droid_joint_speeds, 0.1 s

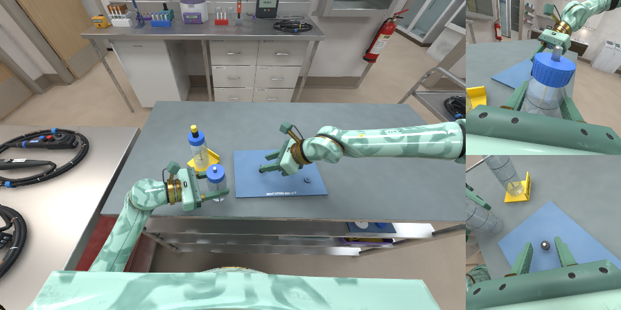R joints 91 48 -117 113 -118 28 3, 450 -105 64, 27 58 -77, 90 -44 -2, 44. L joints -6 14 -12 118 -122 68 -82, 366 41 78, 34 -91 -22, -94 -35 0, 57. Torso joints 403. Camera 120 2 532, 61 1 -79, 2 -100 0

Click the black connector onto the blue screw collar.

[-0.27, -0.14, 0.04, -0.24, -0.15, -0.14, 0.06, 0.66, 0.00, 0.00, 0.00, 0.00, 0.00, 0.00, 0.00, 0.57, 0.000]
